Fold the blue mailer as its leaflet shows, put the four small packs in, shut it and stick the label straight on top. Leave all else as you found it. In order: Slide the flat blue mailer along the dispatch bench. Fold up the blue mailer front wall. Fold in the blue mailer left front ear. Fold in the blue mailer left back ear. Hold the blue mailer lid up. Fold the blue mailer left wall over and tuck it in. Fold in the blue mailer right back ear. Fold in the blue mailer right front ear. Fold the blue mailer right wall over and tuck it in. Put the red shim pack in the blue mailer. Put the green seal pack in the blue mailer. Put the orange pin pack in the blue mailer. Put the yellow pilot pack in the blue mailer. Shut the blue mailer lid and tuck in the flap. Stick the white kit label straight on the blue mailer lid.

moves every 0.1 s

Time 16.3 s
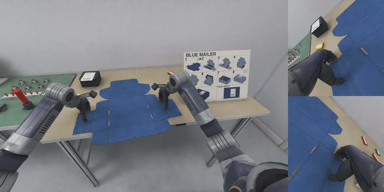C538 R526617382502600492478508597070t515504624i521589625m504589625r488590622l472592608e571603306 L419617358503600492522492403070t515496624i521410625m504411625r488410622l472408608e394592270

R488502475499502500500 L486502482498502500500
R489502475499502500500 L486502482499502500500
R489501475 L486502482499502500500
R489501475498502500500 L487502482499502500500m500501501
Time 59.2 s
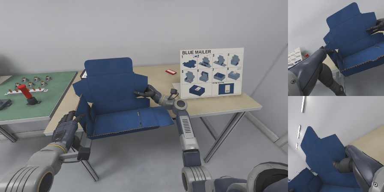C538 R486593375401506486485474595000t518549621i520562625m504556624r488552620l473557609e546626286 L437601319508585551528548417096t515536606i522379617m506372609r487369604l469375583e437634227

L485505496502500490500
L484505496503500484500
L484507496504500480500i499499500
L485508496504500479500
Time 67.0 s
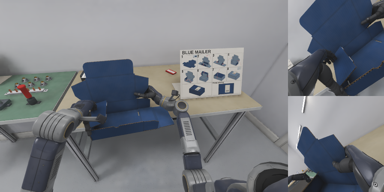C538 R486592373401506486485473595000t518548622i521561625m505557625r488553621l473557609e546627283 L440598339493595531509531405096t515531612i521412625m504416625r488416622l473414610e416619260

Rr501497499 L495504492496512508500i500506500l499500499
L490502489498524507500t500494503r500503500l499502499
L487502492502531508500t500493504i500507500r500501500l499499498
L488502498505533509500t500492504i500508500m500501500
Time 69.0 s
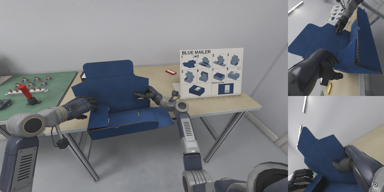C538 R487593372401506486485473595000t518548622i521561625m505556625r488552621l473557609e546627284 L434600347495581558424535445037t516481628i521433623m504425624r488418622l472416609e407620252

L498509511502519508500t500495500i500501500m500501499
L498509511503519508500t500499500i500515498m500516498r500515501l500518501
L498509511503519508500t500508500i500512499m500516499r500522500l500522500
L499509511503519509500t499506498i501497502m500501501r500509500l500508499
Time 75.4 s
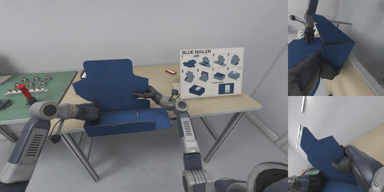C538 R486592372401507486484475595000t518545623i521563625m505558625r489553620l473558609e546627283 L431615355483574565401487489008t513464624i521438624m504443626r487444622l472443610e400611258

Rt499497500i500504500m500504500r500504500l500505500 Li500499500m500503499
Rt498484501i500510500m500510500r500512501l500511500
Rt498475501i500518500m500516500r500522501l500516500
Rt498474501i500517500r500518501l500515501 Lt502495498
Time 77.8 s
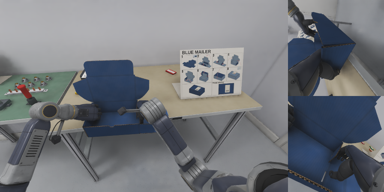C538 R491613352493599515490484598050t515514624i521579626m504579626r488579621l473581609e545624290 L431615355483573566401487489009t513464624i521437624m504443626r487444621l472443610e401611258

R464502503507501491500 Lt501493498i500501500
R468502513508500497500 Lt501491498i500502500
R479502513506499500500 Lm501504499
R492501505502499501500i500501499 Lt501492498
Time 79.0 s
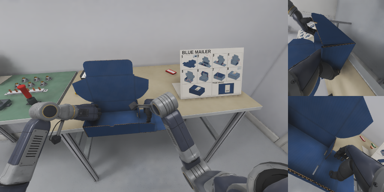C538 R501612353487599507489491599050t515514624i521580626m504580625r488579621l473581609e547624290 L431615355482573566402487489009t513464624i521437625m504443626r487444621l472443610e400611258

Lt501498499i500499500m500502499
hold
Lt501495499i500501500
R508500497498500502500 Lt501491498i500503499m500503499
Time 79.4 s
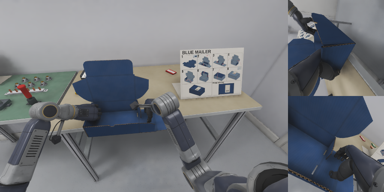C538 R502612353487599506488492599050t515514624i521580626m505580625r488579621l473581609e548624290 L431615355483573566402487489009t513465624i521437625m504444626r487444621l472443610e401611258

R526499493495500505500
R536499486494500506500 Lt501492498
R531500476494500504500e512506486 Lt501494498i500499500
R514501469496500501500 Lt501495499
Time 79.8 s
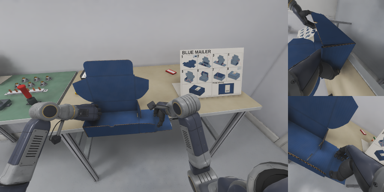C538 R514612346480598499489499599050t515514624i521580626m505580625r488579621l473581609e552626285 L431615355483573566402487489008t513464624i521439624m504443626r487444621l472443610e400611258

R492502468499500497500 Lt501496499
R476504477500500493500
R468504495500500492500 Lt501496499i500499501
R473503513500500492500
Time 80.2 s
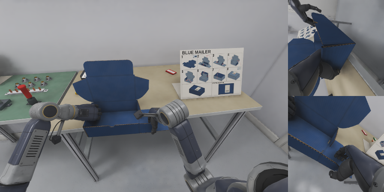C538 R505614339490599498489500599050t515514624i521580626m505580625r488579621l473581609e549627285 L431615355483573566402487489009t513464624i521437625m504443626r487444621l472443610e401611258

R487501526501500493500 Lt501497499
R493498531501499494500m499500501 Lm501502499
R487496530501500495500 Lt501498500i500499500
R477495524501500496500
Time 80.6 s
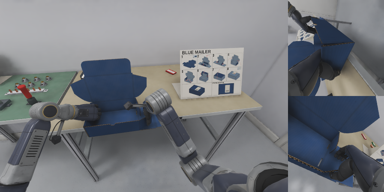C538 R501613350498600499489501599052t514512624i521580626m504580625r488579621l473581609e546621295 L430615355482573566402486488011t513467625i521437625m504445625r487444621l472443610e400611258

R469496515t501502501 Lt502496499m500501500
R466498506499500499500t502503501
R466502496495500499500 Lt501497499
R469505487493500499500t502502500 Lt501496499
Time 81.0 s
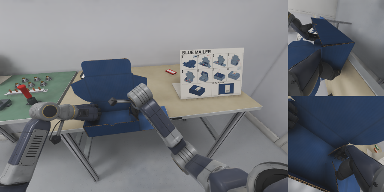C538 R487613353501600496489504599050t514515625i521580626m504580626r488579621l473581609e538615302 L431615355482573566402487488012t514467625i521436625m504445626r487444621l472443610e401611258

R475506478493500499500e486495503 Lt501495499
R483504478495500499500i499500499 Li500501500m500502499
R493502488497500500500t501499500
Rt501498500
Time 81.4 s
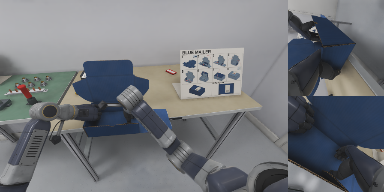C538 R480615346502599488489512599048t515517625i520579625m504580626r488579621l473581609e534613302 L431615355483573566401487489010t514465624i521436625m504444626r487444621l472443610e401611258

Rt501497500 Lt500498500
R507497506504500500500 Li500499500
R520491519510500501500
R536488522514500502500t500498499i501500500 Lt500499499m500502499
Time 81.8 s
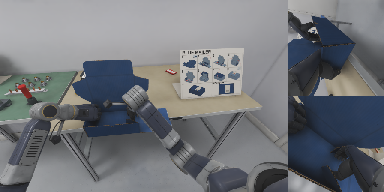C538 R486612351500600497488503599050t516514625i520579625m504580626r488579621l473581609e537614302 L431615355483573566401487489011t514466625i521436625m504444626r487444621l472443610e401611258

R551489513513501502500 Lt501499499
R558489499511496502500t499500500 L500504499501500500500
R557487487510486502500 Lt501497499m500502499
R552486480510477502500 Lt501493499i500502500m500503499
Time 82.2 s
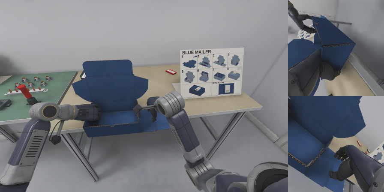C538 R509607350496599514475485596050t515514624i521579625m504580626r488579621l473581609e551622292 L431615355483573566401487489011t514466624i521436625m504445625r487444621l472443610e401611258

R546487477508472503500 Lt501491498i500503499m500504499
R544494476507469503500 Li500503499
R547505477508468504500 L500504500t501494498i500501499m500503498
R548519480508470507500 Lt500496499i500499500m500503498
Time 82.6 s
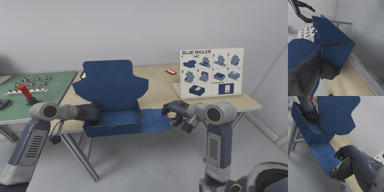C538 R529606341481596522437471572050t515514624i521579625m504580626r488579621l473581609e559629276 L431615355483573566401487489008t514465624i521439624m504445625r487444621l472443610e401611258

R547533485506473508500 Lt500498500i500498501
R544543490505475509500 Lt500497499
R540548492505477509500 Lt500496499
R536546493505479508500 Lt500497499
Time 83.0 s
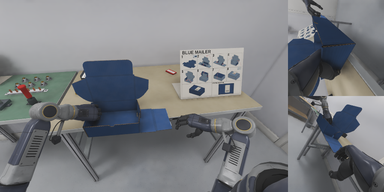C538 R547625336460590520421456542050t515514624i521579625m504580626r488579621l473581609e558632264 L431615355483573566401487489010t514465624i521437625m503445625r487444621l472443610e401611258

R532539493504481506500 Lm501502500
R524527495503487504500 Lt501498500i500499500
R511512498501494502500
R502502499
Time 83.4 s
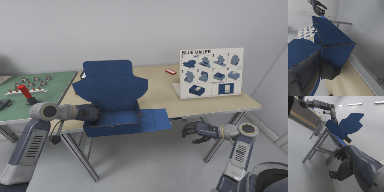C538 R555634335452586516418449528050t515514624i521579625m504580626r488579621l473581609e561631266 L431615355483573566401487489011t514466625i521436625m504445626r487444621l472443610e400611258

Lt500498499m500501499
hold
Rt500499500i500502500
Rt500489501i500515499m500507500r500503500l499501500
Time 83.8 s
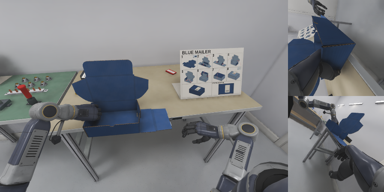C538 R555634335452587516418450528051t515514624i521580625m504580626r488580621l473581609e561631266 L431615355483573566401487489011t514466624i521436625m504444625r487444621l472443610e401611258

Rt499472497i500531494m500522497r500514499l499509498
Rt499459489i500541487m500539490r500529495l498523492
Rt500462483i500536483m501538486r500538489l498532484
Rt500475484m501530485r500535485l498532479
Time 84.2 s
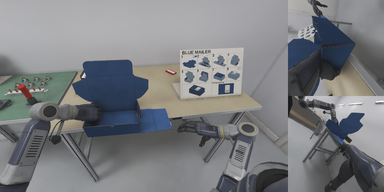C538 R555634335453587516418450528096t515473614i521624611m504620615r487613615l471608599e561631266 L431615355483573566401487489011t514466624i521436625m504444625r487444621l472443610e401611258

Rt500489491r500523488l499520485
Rt501494494m500507495r500512493l500510491
Rt501498497r500505497l499505494
R497507500 Lt501495499i500501500m500503499
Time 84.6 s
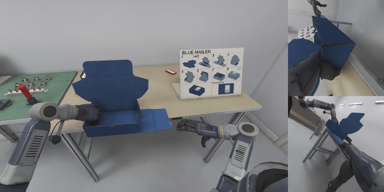C538 R555634335453587516418450528096t515464606i521629607m504630608r487630605l470624585e561631266 L431615355483573566401487489011t514466624i521436625m504444625r487444621l472443610e401611258

R490520501r500501499 L499505500t501492498i500503499m500504499
R485526502500501500500
R483522503 Lt500494498
R482513504 Lt500495499i500499500m500503499
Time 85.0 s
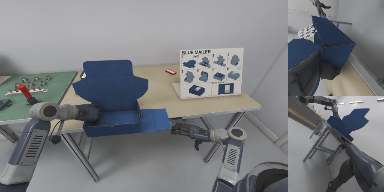C538 R549644336453587516418450529096t515464606i521629607m504630608r487631604l469625583e557633263 L431615355483573566401487489009t514465624i521438624m504445626r487444621l472443610e400611258

R482504505 L500505499t500496499
R482500506 Lm500503498
R482498506 Lt500496499
R486498505
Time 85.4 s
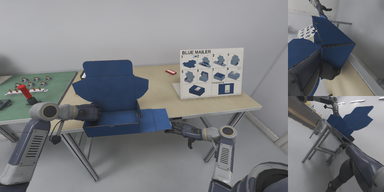C538 R542644338453587516418450529096t515464606i521629607m504630608r487631604l469625583e555633262 L431615355483573566401487489009t514465624i521437625m504445625r487444621l472443610e401611258

R493499502
Lt501495499m500504499
Li500501500
hold
Lt500495499m501503499
Lt500497499i500499500
Lm501502499
Lt501498499i500498500m500502499
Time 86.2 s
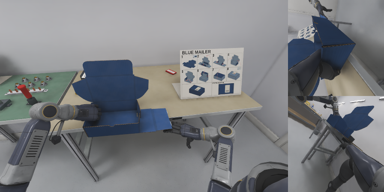C538 R540644339453587516418450529096t515464606i521629607m504630608r487631604l469625583e555633262 L431615355483573566401487489009t514465624i521437625m504445626r487444621l472443610e401611258

R500499500
Lt501495499i500501500m500503498
Lt501492498i500502500m500504498
R500498499t500503503i500497503m500497503r500496503l501497504 Lt501490497i500504499r500501500
R501489500t500510509i500489510m500488510r500488510l503490511
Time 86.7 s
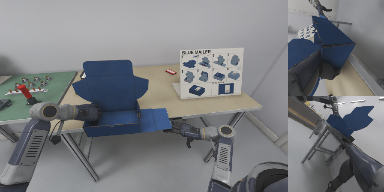C538 R540643339453587516418450529096t515465607i521628608m504629610r487629606l470624585e555633262 L431615355483573566401487489008t514465624i521439624m504445625r487444621l472443610e401611258

R501478501500499499500t500512510r500488510l503490511 Lt501493498i500501500
R501473502500498499500i500487509m500488509r500488509l502489510e513497510 L500505500
R501472502500497499500t500507504i500485509m500488508r500487508l500488509 Lt500494499i500499501
R500469503500495498500i500486507m500488507r500488507l500489508 Lt500495499i500499500
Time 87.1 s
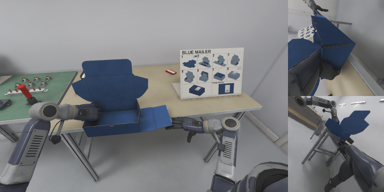C538 R541631340454588515416452526096t515477617i521612621m504613622r487613618l472609599e559632266 L431615355483573566401487489008t514465624i521439625m504445625r487445621l472443610e401611258

R497465504500494498500t500504502i500488506m500488505r500488505l500490507 Lt500496499i500499500m500503499
R493461505500492496500t500504503i500488503m500488502r500488502l500491506 Lt500497499i500498500
R490458506501490494500t500505503m500489500r500488501l500493504e529481528 Lt500498499
R485457506503490494500t500508504i500489500m500488500r500488500l500493503e537476526 Lm501502499
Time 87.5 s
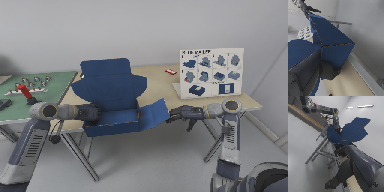C538 R538614342459591510410458514096t515483620i521597626m504597625r487597622l472598605e568626277 L431615355483574566401487489010t514466624i521437625m504445625r487445621l472443610e401611258

R482459504504491494500t500509504i500489500m500488500r500488500l501491504e536473524 Lm501503498
R476461504506491494500t500511504i500489500m500488500r500489500l500492503e528472526 Lt500494499i500501500
R472464505508492493500t500510502i500490500m500495500r500490500l500490502e515474528 Lt501492498i500502500m500504499
R468469507511492493500t500508501i500496500m500495500r500495500e503477530 Lt501490497i500503499r500501500
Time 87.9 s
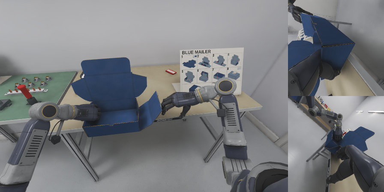C538 R527598345468594514405468498074t515495625i521584626m504584625r488584622l472587609e580614289 L430615355483574566401487489009t514465624i521438625m504445625r487445621l472443610e400611258

R466473510515493493500t500511500i500496500r500497500l500495500e497479529 Lt500491498i500502500m500504499
R467478513518495494500t500511500 Lt500494498i500499500m500503498
R470483516519496495500t500511500r500499500 Lt500496499
R474488520519498496500t500501500i500499500m500499500 Lt500497499i500497500
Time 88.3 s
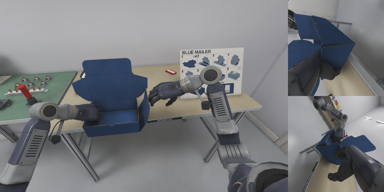C538 R514589352474590536404479483059t515507625i521581626m504581625r488582622l472584609e578606300 L431615355483574566401487489009t514465624i521438624m504445625r487446621l472443610e401611258

R476492521518500497500t500510500i500493499m500497499 Lm500502499
R479495519514500499500t501520499i499488499m500494499 Lt500496499m500503499
R483496516511500500500t501527497i499486498m500494499 Lt500493498i500501500
R487498512507500501500t500498500i500506501m499504501 Lt500492498i500502500m500504499
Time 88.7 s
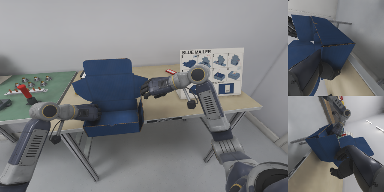C538 R505586361476581553403485480029t516528623i520569624m505575624r488582622l472584609e575604304 L431615355483574566401487489010t514466624i521437624m504445625r487446621l472443610e401611258

R491499507504500501500m499507501
R495499503t499485501i501511501m499509501
R498499501501500500500 Lt500494498m501503498
Rm500504500 Lt500496499i500499500
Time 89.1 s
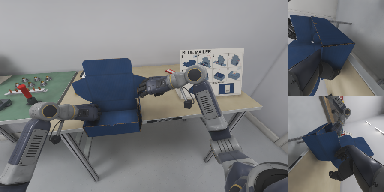C538 R503586363475580555403485479054t515513624i521581626m504583625r488582622l472584609e573604304 L431615355483574566401487489009t514465624i521438624m504445625r487446621l472443610e401611258

Lt500497499i500498500m500502499
R499500499
R489500500501499501500m500501500 Lt500495499m500503499
R477500501501498502500m501500500 L500506500t500493498i500501500
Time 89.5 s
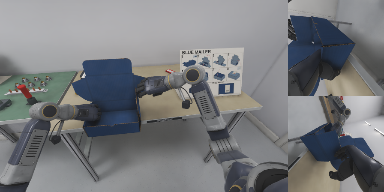C538 R500586363474579556404484478054t515513624i521581625m504584625r488582622l472584609e572604305 L431615355483573566401487489010t514466624i521437624m504445625r487446621l472443610e400611258

R472503501501496503500m500499500 Lt500492498i500502500
R473507501501496504500m500499500
R476514500500496506500e491510495 Lt500493498
R479519499499496506500m500499500 Lt500494498
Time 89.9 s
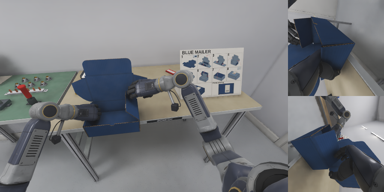C538 R490589363466577554406478473052t515513624i521577625m504583625r488582622l472584609e568607305 L431615355483574565402487488009t514466624i521438624m504445625r487446621l472443610e401611258

R483523498499496505500i500505500 Lt500495499i500499501
R487526498i500506500 Lt500495499
R493528497503503496500i500506500 Li500498500m500502499
R498527495505508490500 Lt500496499
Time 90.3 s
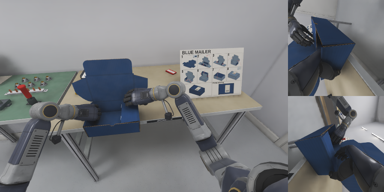C538 R484600363464576554407476471054t515513624i521582625m504582625r488582622l472584609e565613300 L431616355483574565402487488010t514466625i521438625m504445625r487446621l472443610e401611258

R500517496504507492500 Lt501497499m500501499
Li500499500
Ri501500501 Lt501496499
Ri501499501 Lt501493498i500501500m500502499
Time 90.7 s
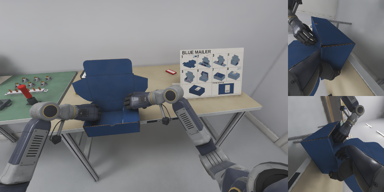C538 R485604362472576559404484476055t515513624i520584625m504582625r488582622l472584609e565615297 L431616355483574565402487488011t514466624i521436625m504445625r487446621l472443610e401611258

R500501500500500499500t500503500i501500500m500497500r500497500l500496500 Lt501490497i500503499m500503499
R499509499501502495500t500512500i501501500m500488500r500488500l500488500
R498518499503504490500m500488500r500488500l500488500
R499520499505505488500t500511500m500488500r500488500l500488500 Li500501500
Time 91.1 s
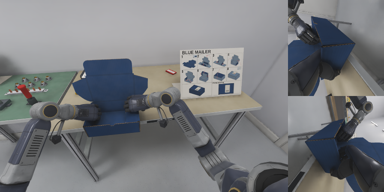C538 R485609362482576563402494480042t515521625i521585626m504572626r488571622l472572609e564616297 L431616355482574565402487488008t514465624i521439624m504445625r487446621l472443610e401611258

R502518499505506488500t500501500m500499500r500494500l500495500 Lm501504498
R503512498505506488500t501506499i499495500m500500499r500504500l500505500
R503504498504505489500t501505498m500500499 Lt500491498
R504499499503503493500t501509498i499492500m501495499r500503500l500503500 Lt500492498
